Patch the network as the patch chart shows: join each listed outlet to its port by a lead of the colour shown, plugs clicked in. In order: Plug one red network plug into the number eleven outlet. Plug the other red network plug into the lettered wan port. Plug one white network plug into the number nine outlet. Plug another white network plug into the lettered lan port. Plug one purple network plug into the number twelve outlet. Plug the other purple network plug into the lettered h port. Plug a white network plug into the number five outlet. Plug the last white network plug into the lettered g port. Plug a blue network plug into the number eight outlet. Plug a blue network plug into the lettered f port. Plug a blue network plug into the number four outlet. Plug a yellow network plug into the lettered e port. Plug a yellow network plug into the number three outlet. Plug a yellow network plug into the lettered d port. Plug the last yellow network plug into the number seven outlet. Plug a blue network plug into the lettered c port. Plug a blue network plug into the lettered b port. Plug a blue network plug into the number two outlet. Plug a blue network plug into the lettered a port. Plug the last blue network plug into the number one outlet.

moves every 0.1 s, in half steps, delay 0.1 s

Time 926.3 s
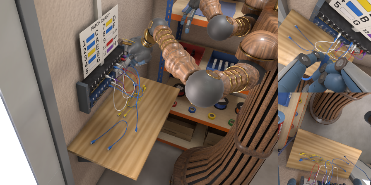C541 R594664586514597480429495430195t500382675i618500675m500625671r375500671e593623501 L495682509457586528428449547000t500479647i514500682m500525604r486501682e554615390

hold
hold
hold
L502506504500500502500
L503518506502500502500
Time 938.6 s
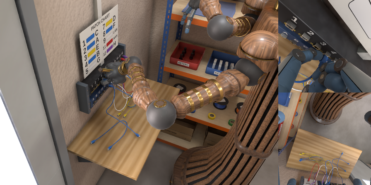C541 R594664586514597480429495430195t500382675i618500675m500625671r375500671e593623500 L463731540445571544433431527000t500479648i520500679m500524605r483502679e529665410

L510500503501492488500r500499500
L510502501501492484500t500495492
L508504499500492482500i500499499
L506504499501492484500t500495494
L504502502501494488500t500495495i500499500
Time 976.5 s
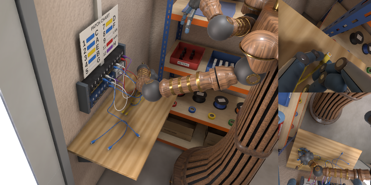C541 R594664586514597480429495430195t500382675i618500675m500625671r375500671e594623500 L541799620531579553541439568000t500479646i516501681m500525605r488499681e527704487

L516440497498496504500
L512436495500498504500
L510432495500496504500
L510432495
L510432497500498504500
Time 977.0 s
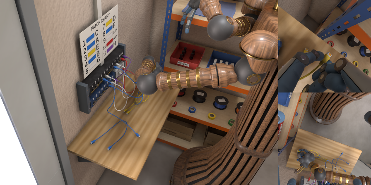C541 R594664586514597480429495430195t500382675i618500675m500625671r375500671e594623500 L544782619525581553540441570000t500479646i516501681m500524605r488499681e521690484

L508432497500496504500
L508432497500496504500
L508432495500498504500
L506434495500498502500
L502434496502496502500
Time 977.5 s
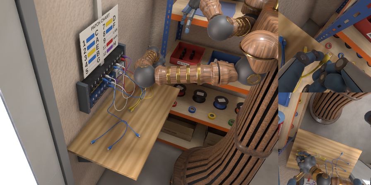C541 R594664586514597480429495430195t500382675i618500675m500625671r375500671e594623500 L545763618520581555540442571000t500479646i516501681m500524605r488499681e517677481

L500432496502496502500
L497434494502496502500
L495434494504496500500
L495432494504496500500
L497434494504496500500
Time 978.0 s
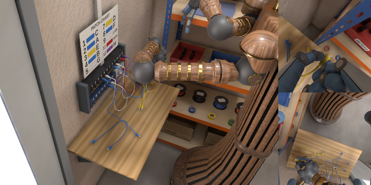C541 R594664586514597480429495430195t500382675i618500675m500625671r375500671e594623500 L543745616516580558538441571000t500479646i516501681m500524605r488499681e514666476

L496434496504496502500
L496434496502496502500
L496432496502496500500
L497434494504496500500
L495434494504496502500
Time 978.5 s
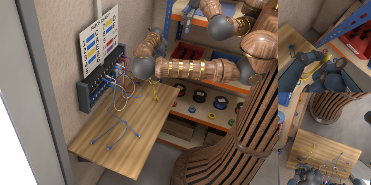C541 R594664586514597480429495430195t500382675i618500675m500625671r375500671e594623500 L541726614513578561535438571000t500479646i516501681m500524605r488499681e513657471

L495434494504496502500
L495434492502496500500
L495434490502496500500
L493434489502496500500
L491434487500496500500
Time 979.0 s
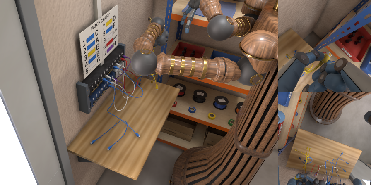C541 R594664586514597480429495430195t500382675i618500675m500625671r375500671e594623500 L539708612510576564532436570000t500479646i516501681m500524605r488499681e513647465

L491436485500496500500
L493442485
L495448488500498500500
L495458492
L497472494498498500500
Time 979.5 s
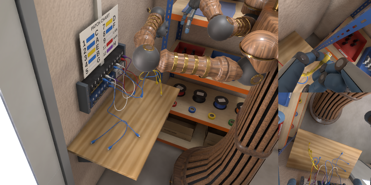C541 R594664586514597480429495430195t500382675i618500675m500625671r375500671e594623500 L536693608508576565530436571000t500479646i515501681m500525604r488499681e515638460

L500482498
hold
L504498502
hold
hold
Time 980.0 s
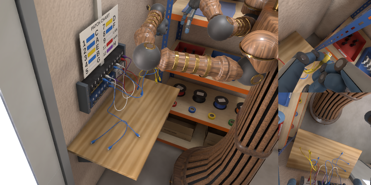C541 R594664586514597480429495430195t500382675i618500675m500625671r375500671e594623500 L535689607508576564529437571000t500479646i515501681m500524605r488499681e515636459

hold
hold
hold
hold
hold
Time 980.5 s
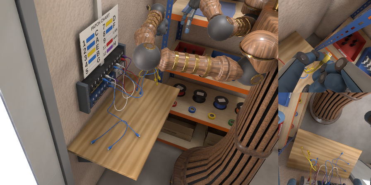C541 R594664586514597480429495430195t500382675i618500675m500625671r375500671e594623500 L535689607508576564529437571000t500479646i515501681m500524605r488499681e515636459

hold
hold
hold
hold
hold
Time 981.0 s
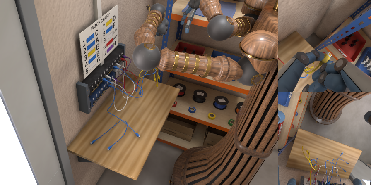C541 R594664586514597480429495430195t500382675i618500675m500625671r375500671e594623500 L535689607508576564529437571000t500479646i515501681m500524605r488499681e515636459

hold
hold
hold
hold
hold
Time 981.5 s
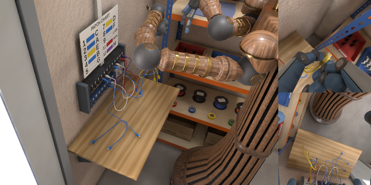C541 R594664586514597480429495430195t500382675i618500675m500625671r375500671e594623500 L535689607508576564529437571000t500479646i515501681m500524605r488499681e515636459

hold
hold
hold
hold
hold
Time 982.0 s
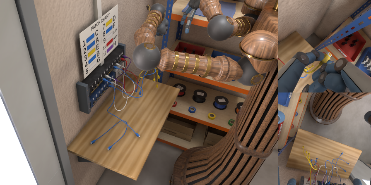C541 R594664586514597480429495430195t500382675i618500675m500625671r375500671e594623500 L535689607508576564529437571000t500479646i515501681m500524605r488499681e515636459

hold
hold
hold
hold
L510500495
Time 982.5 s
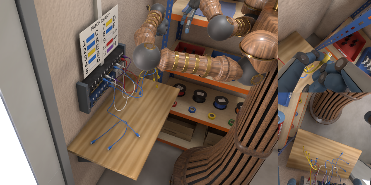C541 R594664586514597480429495430195t500382675i618500675m500625671r375500671e594623500 L535689607508576564529437571000t500479646i515501681m500524605r488499681e515636459

L517500488500498502500
L526500482
L536500473
L541504466
L543510466
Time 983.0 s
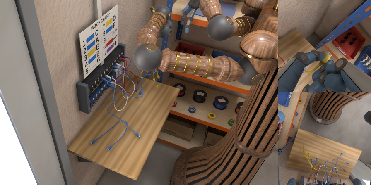C541 R594664586514597480429495430195t500382675i618500675m500625671r375500671e594623500 L541690601507576565529436571000t500479646i515501681m500524605r488499681e516634455

L538520473
L529530483
L516538497
L505544510
L494546521
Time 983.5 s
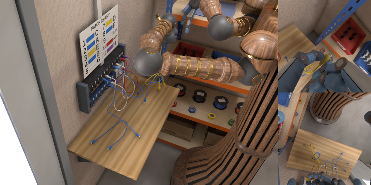C541 R594664586514597480429495430195t500382675i618500675m500625671r375500671e594623500 L548696596507576565529436571000t500479646i515501681m500525604r488499681e516636451

L484546527
L481544532
L481544534
L481542534500498500500
L481542532
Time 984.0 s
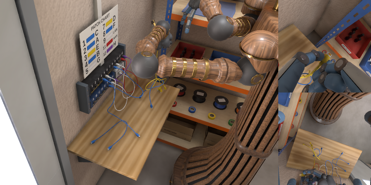C541 R594664586514597480429495430195t500382675i618500675m500625671r375500671e594623500 L543709603507576564529437572000t500479646i515501681m500524605r488499681e514645458

L483538530
L486532525e498518520
L492520519
L495514512
hold
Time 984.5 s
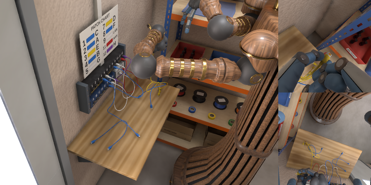C541 R594664586514597480429495430195t500382675i618500675m500625671r375500671e594623500 L537720611507576564528437572000t500479646i515501681m500524605r488499681e513651465

L502500502
hold
hold
hold
hold
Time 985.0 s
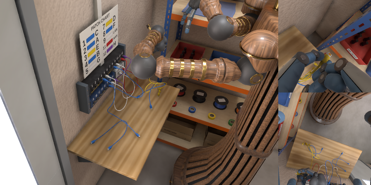C541 R594664586514597480429495430195t500382675i618500675m500625671r375500671e594623500 L537720611507576565528437572000t500479646i515501681m500524605r488499681e513651465

hold
hold
hold
hold
hold
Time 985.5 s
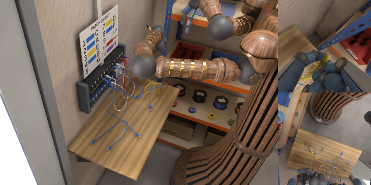C541 R594664586514597480429495430195t500382675i618500675m500625671r375500671e594623500 L537720611507576565528437572000t500479646i515501681m500524605r488499681e513651465

hold
hold
hold
hold
hold
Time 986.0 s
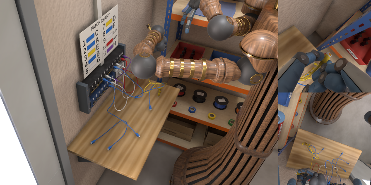C541 R594664586514597480429495430195t500382675i618500675m500625671r375500671e594623500 L537720611507576565528437572000t500479646i515501681m500524605r488499681e513651465

hold
hold
hold
hold
hold
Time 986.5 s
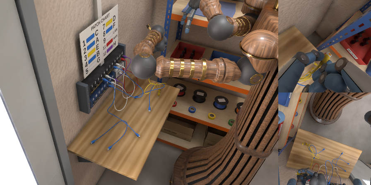C541 R594664586514597480429495430195t500382675i618500675m500625671r375500671e594623500 L537720611507576565528437572000t500479646i515501681m500524605r488499681e513651465

hold
hold
hold
hold
hold
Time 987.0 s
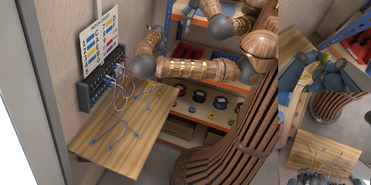C541 R594664586514597480429495430195t500382675i618500675m500625671r375500671e594623500 L537720611507576565528437572000t500479646i515501681m500524605r488499681e513651465

hold
hold
hold
hold
Rt500506503i490500504m500490506r510500506
Rt500514506i482500507m500482508r517500508
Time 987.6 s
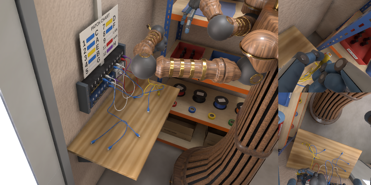C541 R594664586514597480429495430195t500382675i617500675m500625671r375500671e594623500 L537720611507576565528437572000t500479645i515501681m500524605r488499681e513651465

Rt500528510i482500506m500482507r518500507
Rt500529509i482500505m500482506r518500506
Rt500529507i481500504m500482505r518500505
Rt500530504i481500503m500481504r519500504
Rt500530502i481500503m500481504r519500504
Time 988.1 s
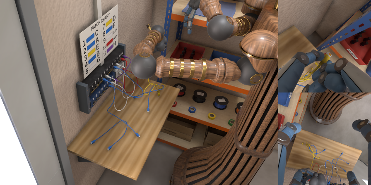C541 R594664586514597480429495430165t500416686i593500683m500601681r399500681e594623500 L537720611507576565528437572000t500479646i515501681m500524605r488499681e513651465

Rt500531498i481500501m500481502r519500502
Rt500533494i481500500m500481501r519500501
Rt500534490i481500500m500481501r519500501
Rt500532487i483500499m500481500r518500500
Rt500527488i484500499m500482499r516500500
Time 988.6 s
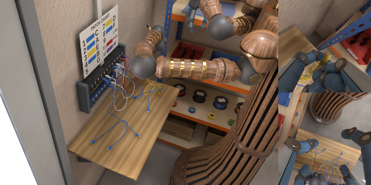C541 R594664586514597480429495430077t500473681i562500685m500569684r431500685e594623500 L537720611507576565528437572000t500479645i515501681m500524605r488499681e513651465

R504502502t500522490i485500498m500482498r516500499
R502512502t500519491i486500499m500482497r514500499
R500528504t500518490i487500498m500482496r514500499e502504498
R496548504500502500500t500518488i487500498m500483495r513500499e506500497
R494564505500504502500t500514488i487500497m500483494r513500498e490530499
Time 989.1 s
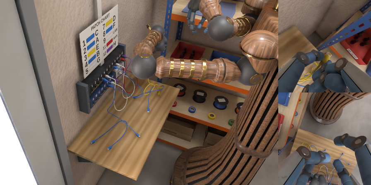C541 R594669586514597480429495430014t500508665i540500683m500542681r453500684e594623500 L537720611507576565528437572000t500479646i515501681m500524605r488499681e513652465

R492580505500504502500t500509491i488500498m500483494r513500498e474564502
R491596507500504502500t500503495i488500497m500484493r513500498e474572502
R489600509500506502500t500501497m500484492r512500498
R489600507502506502500t500501496m500485491r511500497
R491600507502506502500t500502496m500485491
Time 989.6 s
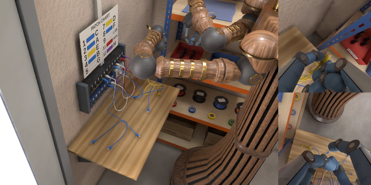C541 R590694587513597479426495433000t500519653i524500679m500522673r472500681e590637500 L537720611507576565528437572000t500479645i515501681m500524605r488499681e513652465

R491598507m500485491
R491598507500504504500m500485491
R489600507500506504500m500485491r501500500
R486598505502506504500m500485490
R484592505503506506500t500501500
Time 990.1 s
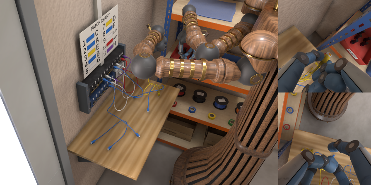C541 R586723589511597479423495437000t500519650i523500679m500518671r477500679e587657500 L537720611507576565528437572000t500479646i515501681m500524605r488499681e513652465

R480584502505508508500t500501501
R474574498507508509500
R465564495509508513500t500500502e526532482
R459558494512510517500t500500503e534528475
R457554492514510519500t500499504e540528474
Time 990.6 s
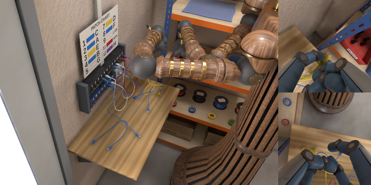C541 R578745589502599484419492442000t500520649i523500679m500518670r477500679e592671498 L537720611507576565528437572000t500479645i515501681m500524605r488499681e513652465

R457552492514510519500e544530472
R455552492514510519500t500501500e544530474
R455552492514510519500t500500499m500485490e554554477
R455552490514510519500e566572478
R457552490514510517500t500500501e561560483
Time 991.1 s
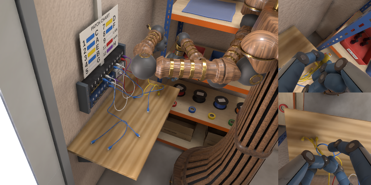C541 R564760587486599497415486449000t500520649i523500679m500518670r477500679e604681491 L537720611507576565528437572000t500479646i515501681m500524605r488499681e513652465

R461546491511508515500e547536484
R467536493509506515500m500486490
R475526494507506511500t500500503
R484516495505504508500t500499504
R494506499
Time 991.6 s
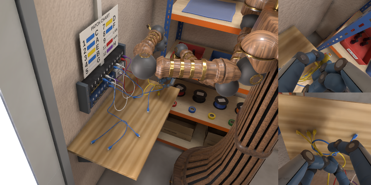C541 R555771585475597506413481454000t500520649i523500679m500518670r477500679e617691487 L537720611507576565528437572000t500479646i515501681m500524605r488499681e513652465

R500500500t500500501
Rt500500499
Rt500500499m500485490
R502500500t500500501
R502504498m500486490
R504508496t500500503m500486490
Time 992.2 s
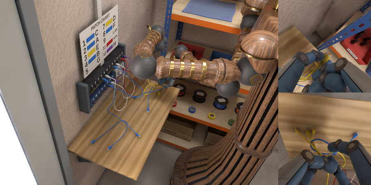C541 R554772585474596508414480454000t500520648i523500679m500517669r477500679e618692487 L537720611507576565528437572000t500479646i515501681m500525604r488499681e513652465

R503514494
R501520494t500499504
R500526496
R498528496t500500501
R498526498
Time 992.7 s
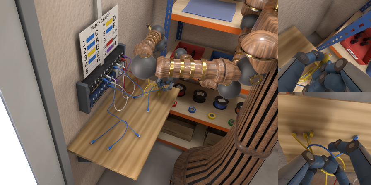C541 R553777583474596508414480454000t500520649i523500679m500518669r477500679e620694486 L537720611507576565528437572000t500479645i515501681m500524605r488499681e513652465

R498522502
R498514504e492504505
R500508502t500500502e492500503
Rt500500503
Rt500499504
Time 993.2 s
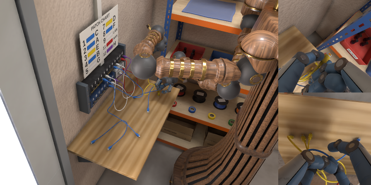C541 R552782583474596508414480454000t500521648i523500679m500517669r477500679e620696487 L537720611507576565528437572000t500479646i515501681m500525604r488499681e513652465

hold
R502500502
Rt500500501
hold
hold
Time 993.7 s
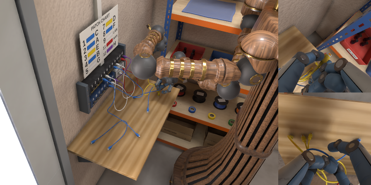C541 R552782583474596508414480454000t500521648i523500679m500518669r477500679e620696488 L537720611507576565528437572000t500479645i515501681m500524605r488499681e513652465

Ri492500499r508500499
Rt500499502
Rt500499503i492500499r508500499
Rt500499504i492500499r508500499
Rt500499505i492500499r509500498
Rt500499504i491500497r509500497
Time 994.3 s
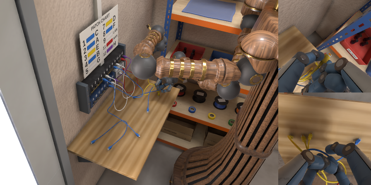C541 R552782583474596508414480454000t500521648i514500678m500518669r486500678e620696488 L537720611507576565528437572000t500479646i515501681m500525604r488499681e513652465

Rt500499501
Ri496500498m500486490
Rm500486490
Rm500486490
Rt500500502m500486490
Rt500500503
Rt500499504i509500502r492500502
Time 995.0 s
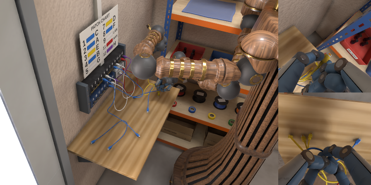C541 R552782583474596508414480454000t500521648i508500677m500517668r492500677e620696488 L537720611507576565528437572000t500479646i515501681m500524605r488499681e513652465

Rt500499505
Rr491500502
Rt500499502
Rt500499501m500486490
hold
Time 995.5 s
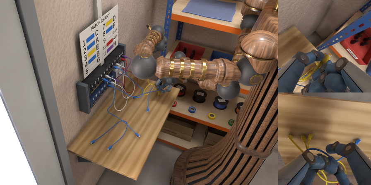C541 R552782583474596508414480454000t500521648i517500679m500518669r483500679e620696488 L537720611507576565528437572000t500479646i515501681m500524605r488499681e513652465

Rm500486490
Rt500499503m500486490
hold
Rt500499504
Rt500498505
hold
Rt500499502
hold
R502500502498500504500
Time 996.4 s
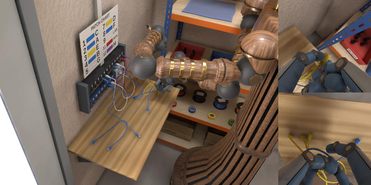C541 R552782583474596508414480454000t500521647i517500679m500517668r483500679e620696488 L537720611507576565528437572000t500479646i515501681m500525604r488499681e513652465

R502500502497498508500
R504502504495496512500m500486490
R504504504493496515500t500499504
R504504504491498517500
R504504504491498517500t500498506
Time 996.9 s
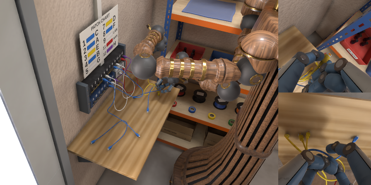C541 R552783583464593503417470453000t500521647i517500679m500517667r483500679e621699488 L537720611507576565528437572000t500479645i515501681m500524605r488499681e513652465

R503504506493496513500
R502502504495498508500
R502500502t500499502m500486490
R504500500500500502500
hold
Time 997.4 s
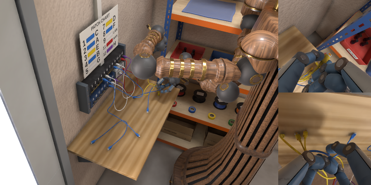C541 R552784584456590498421461453000t500521647i517500679m500517668r483500679e622703490 L537720611507576565528437572000t500479646i515501681m500525604r488499681e513652465

hold
Rt500499503m500486490
Rt500499504
Rt500498505
Rt500498506i491500498r509500498
hold
Rt500499502i491500497r509500497
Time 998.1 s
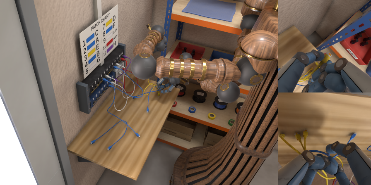C541 R552784584456590499421461453000t500522647i516500679m500517667r484500679e622703490 L537720611507576565528437572000t500479646i515501681m500524605r488499681e513652465

Ri493500498r507500498
Rm500486490
Rm500486490
Rt500499503
Rt500499504r505500497
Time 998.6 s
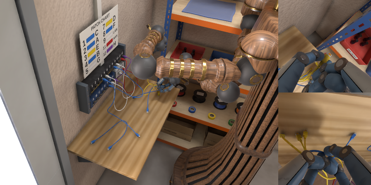C541 R552784584456590499421461453000t500521647i510500679m500517667r490500679e622703490 L537720611507576565528437572000t500479646i515501681m500524605r488499681e513652465

Rt500498505
Rt500498506
hold
Rt500499502
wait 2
R502500502t500499503
R502508502m500486490
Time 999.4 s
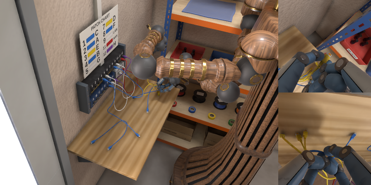C541 R552784584456590499421461453000t500521646i510500679m500516667r489500679e622703490 L537720611507576565528437572000t500479646i515501681m500525604r488499681e513652465

R502516500t500499504
R502528500t500498505e497508506
R502540500t500498506e497514510
R502550500e503522512
R502556498t500499503e505524514
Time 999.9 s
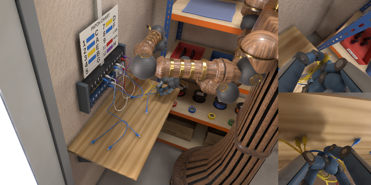C541 R552792584456590498421461453000t500522647i510500679m500517667r489500679e623706491 L537720611507576565528437572000t500479645i515501681m500524605r487499681e513652465

R504552498t500498502m500486490e503522514
R504544500e501518512
R502532500
R502520500t500499504m500486490
hold
